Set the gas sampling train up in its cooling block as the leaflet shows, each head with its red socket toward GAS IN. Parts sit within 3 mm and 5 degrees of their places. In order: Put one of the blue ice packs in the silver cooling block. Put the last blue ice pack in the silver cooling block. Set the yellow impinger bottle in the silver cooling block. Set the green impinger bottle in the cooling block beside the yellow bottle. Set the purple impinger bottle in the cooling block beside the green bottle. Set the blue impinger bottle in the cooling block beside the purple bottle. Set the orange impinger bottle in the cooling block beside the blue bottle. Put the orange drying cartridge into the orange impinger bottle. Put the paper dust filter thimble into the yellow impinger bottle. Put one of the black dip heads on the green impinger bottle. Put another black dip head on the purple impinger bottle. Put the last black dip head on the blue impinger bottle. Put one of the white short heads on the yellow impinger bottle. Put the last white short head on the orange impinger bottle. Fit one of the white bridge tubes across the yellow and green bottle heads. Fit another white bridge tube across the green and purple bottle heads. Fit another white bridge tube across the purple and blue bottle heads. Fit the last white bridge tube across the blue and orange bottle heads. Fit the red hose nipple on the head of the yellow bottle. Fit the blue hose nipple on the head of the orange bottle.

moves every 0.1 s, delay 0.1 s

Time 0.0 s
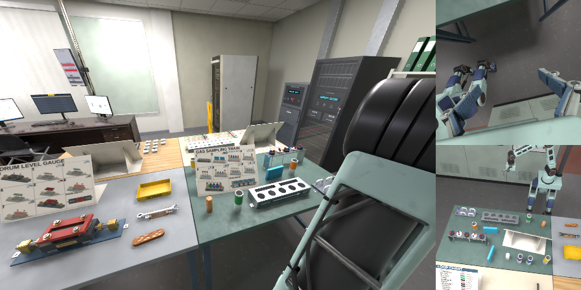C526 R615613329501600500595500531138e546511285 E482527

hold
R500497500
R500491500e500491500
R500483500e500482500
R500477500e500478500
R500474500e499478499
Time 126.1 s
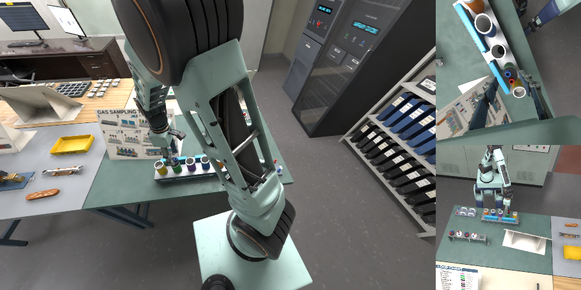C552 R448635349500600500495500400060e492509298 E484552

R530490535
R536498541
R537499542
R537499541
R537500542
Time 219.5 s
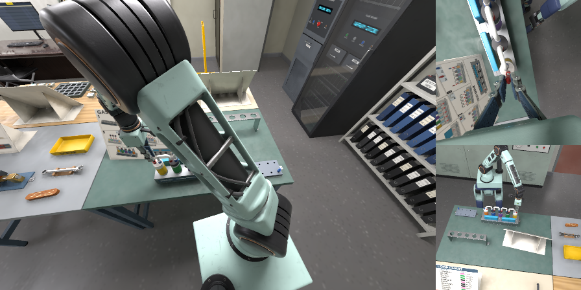C552 R424635344500600499513499401013e477516295 E484552

R500505500
R500505500
R501506500
R500506500
R500506500
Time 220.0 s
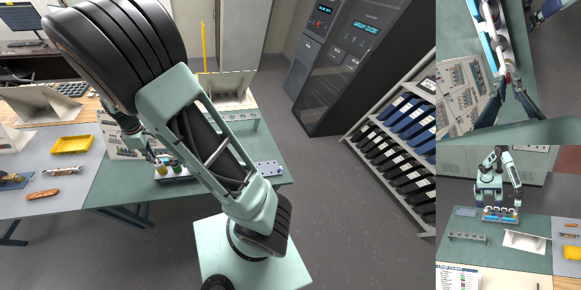C552 R424638344500600499513499401013e476517296 E484552

R500505500
R500500500
hold
hold
hold
hold
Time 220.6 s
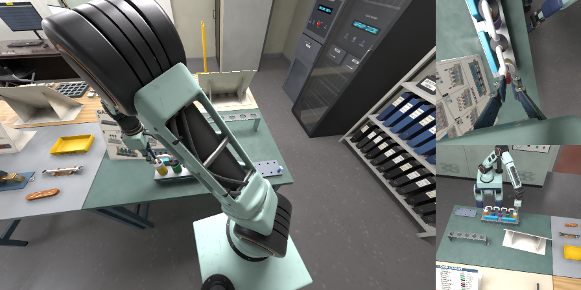C552 R424638344500600499513499401013e475517296 E484552

hold
R500500500500500500513
hold
hold
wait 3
R500490500
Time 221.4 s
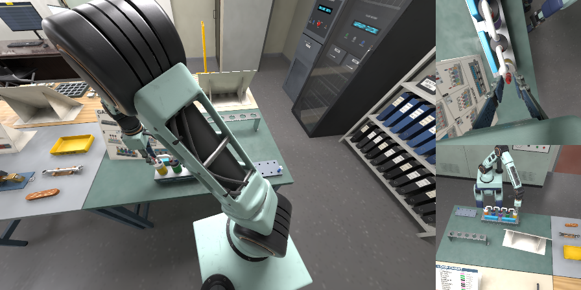C552 R424638344500600499513499401026e475517296 E484552

R501478500500500500511
R505467501
R513464503
R529474507
R544488511
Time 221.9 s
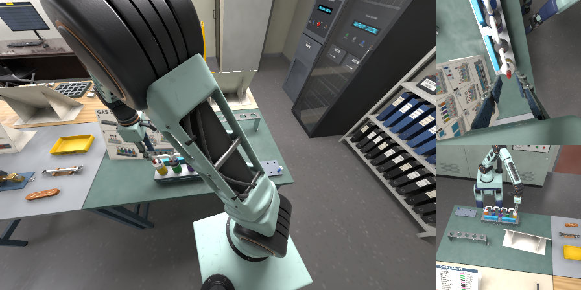C552 R428624345500600500513500401037e485510292 E484552

R551496513
R552498512
R554499512
R554499512
R553500512
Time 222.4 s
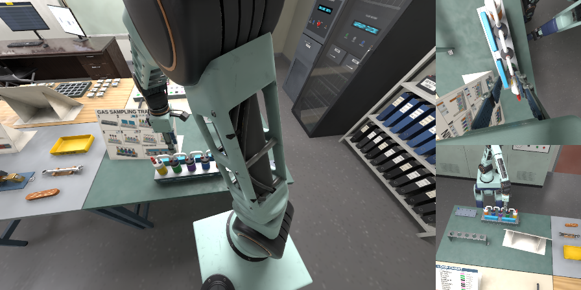C552 R460622352499600499513499401037e500504291 E484552

R554501511
R553502509
R554503508
R554504507
R554506506
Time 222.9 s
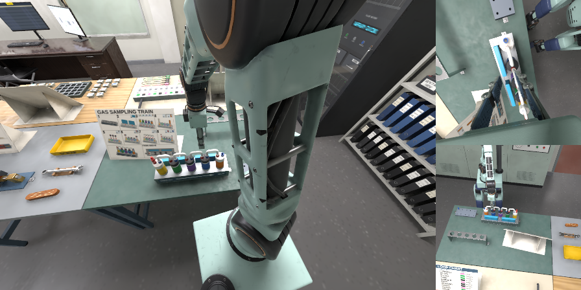C552 R489623358499600499513499401037e510502290 E484552

R554508505501500499500
R554509504
R554510502
R554511501
R553513500
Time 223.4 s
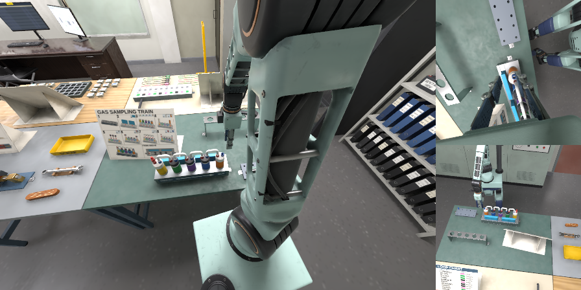C552 R516628359499600500513500401037e516502293 E484552

R553514498
R552515497
R552516496
R552518495
R551519494
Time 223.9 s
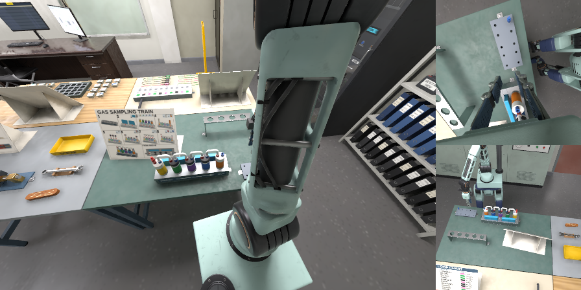C552 R545636358499600500513500401037e520504303 E484552

R552519493
R551519494
R550521494
R548523494
R542531494
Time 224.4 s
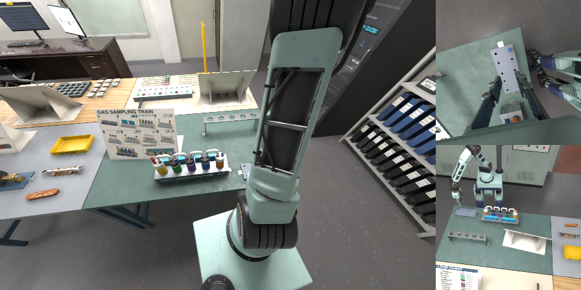C552 R573647355500600500513500401037e533512318 E484552

R531538495
R517535498501501499500
R506525500
R501513500
hold
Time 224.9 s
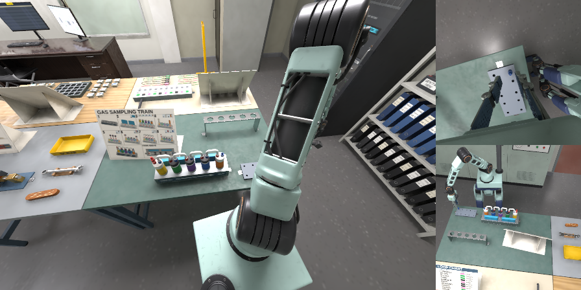C552 R585664353500600500513500401037e544521328 E484552

R499500500500500500500
hold
hold
R498508498
R496516496
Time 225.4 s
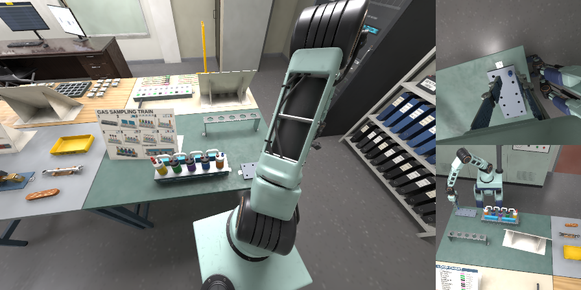C552 R585665353500600500513500401037e544522328 E484552

R497522497
R498523498
R500521499
R500515500
R500508500
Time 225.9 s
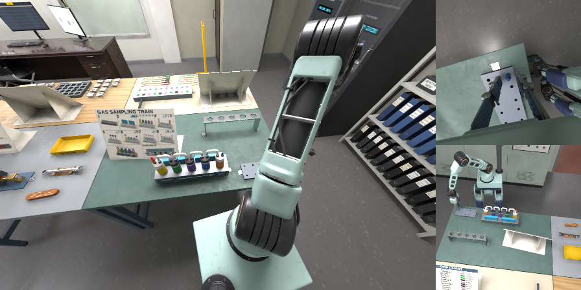C552 R584676352500600500513500401037e550528333 E484552

hold
hold
R500499500500500500462
hold
hold
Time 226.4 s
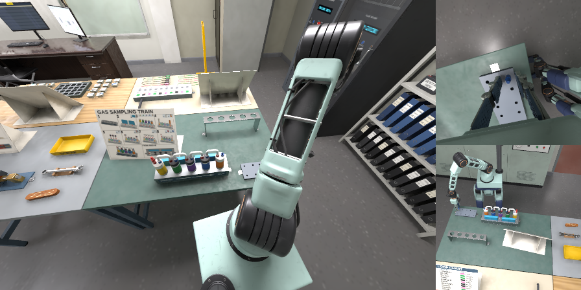C552 R584677352500600500513500401032e550528333 E484552

hold
hold
hold
hold
hold
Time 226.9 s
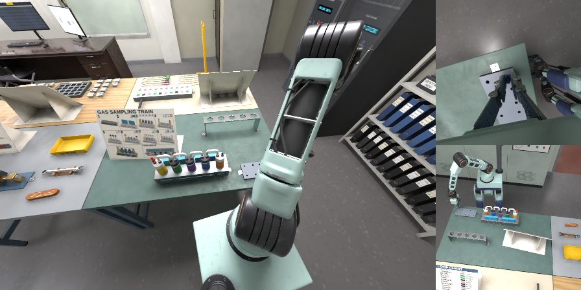C552 R584677352500600500513500401013e550528333 E484552

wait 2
R500492500
R499481500
R493468500
R485460501
R471463502
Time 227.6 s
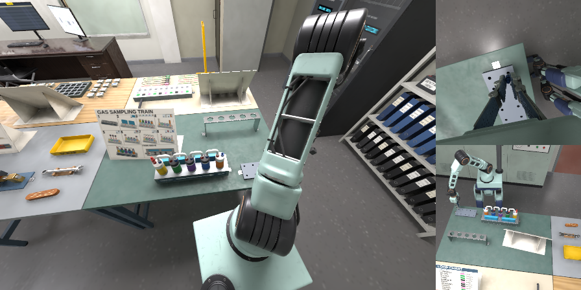C552 R582667352500600501513501401013e542520326 E484552

R458470502
R451474502
R450476502
R451477502
R451477503
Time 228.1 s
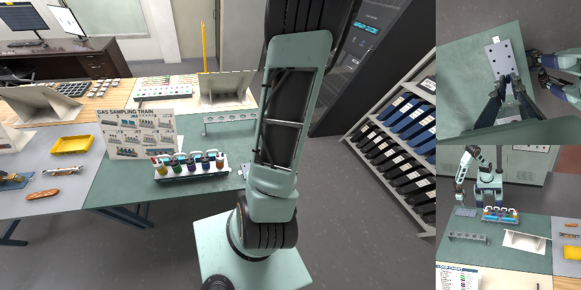C552 R558651353501600501513500401013e523508312 E484552

R450477503500499501500
R450477502
R450477502
R450476503
R451477503
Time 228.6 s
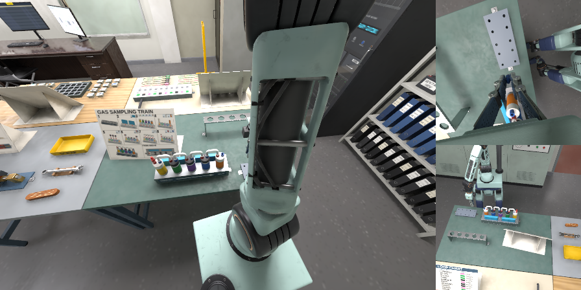C552 R528636354501600501514501401013e515502295 E484552

R452478502
R453481502
R459487502
R474501502
R487512501
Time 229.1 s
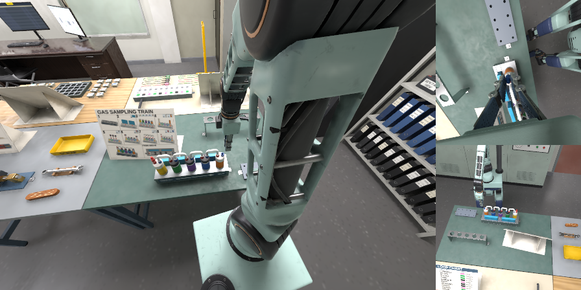C552 R506628355501600501513501401013e513501289 E484552

R496511500500500500500
hold
hold
hold
hold
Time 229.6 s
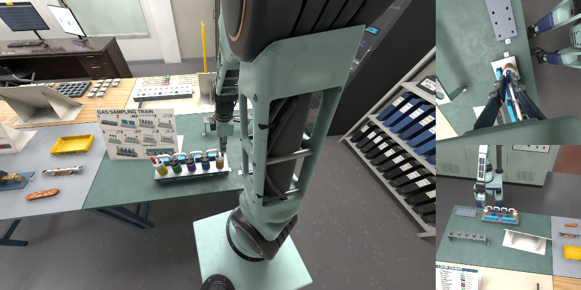C552 R504631355501600501513501401013e512502291 E484552

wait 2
R500501500
R500503500
R500505500
R500506500500500501500
R500506500
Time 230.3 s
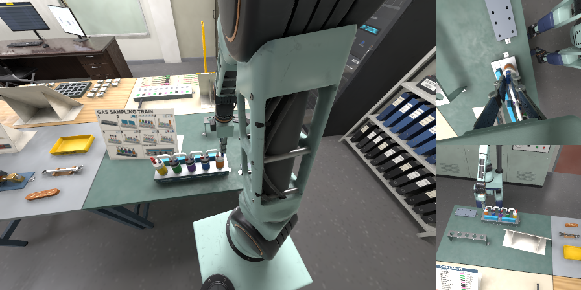C552 R504633355500600500513500401013e511502292 E484552

R500505500
R500505500
R500506500
R501506500
R501505500
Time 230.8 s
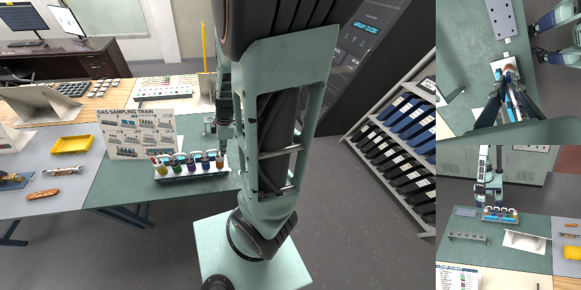C552 R504637355500600500513500401013e509503294 E484552

R500505500
R500506500
R500506500
R500500500
hold
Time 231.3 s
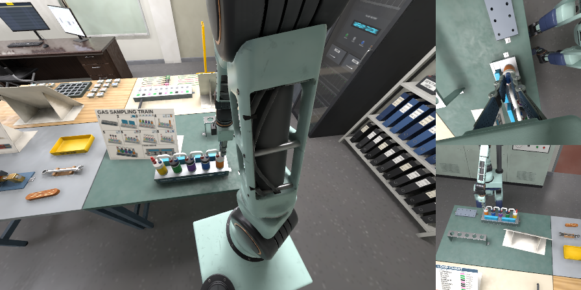C552 R504638355500600500513501401013e508503296 E484552

hold
hold
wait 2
R500500500500500500513
hold
hold
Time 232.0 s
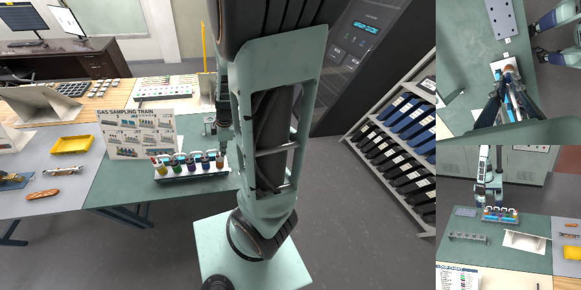C552 R504638355500600500513500401025e508503296 E484552

hold
hold
hold
R500489500
R501477500
R506465502
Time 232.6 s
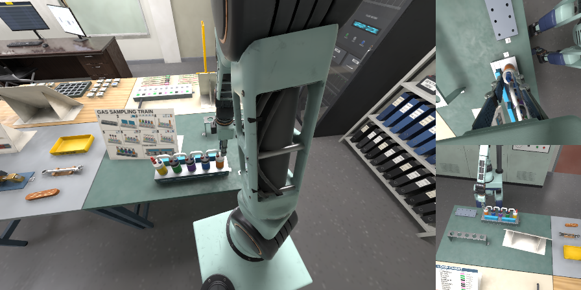C552 R505633355500600501513501401026e511502292 E484552

R513457504499499500500
R522454508
R527458509
R521474507
R512491504
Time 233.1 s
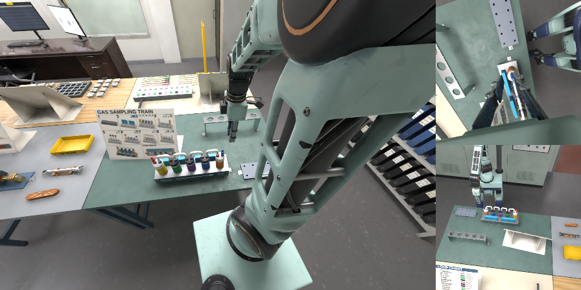C552 R515612358499600500514500401026e521499282 E484552

hold
hold
hold
R500500500
hold
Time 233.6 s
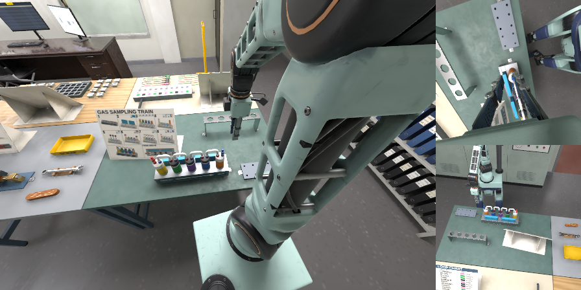C552 R516612359500600500514500401026e521499282 E484552

hold
hold
hold
hold
hold
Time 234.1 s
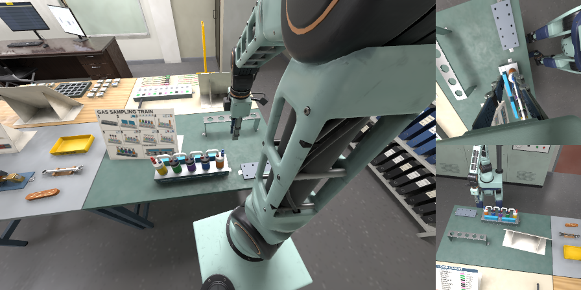C552 R516612359500600500514500401026e521499282 E484552

done
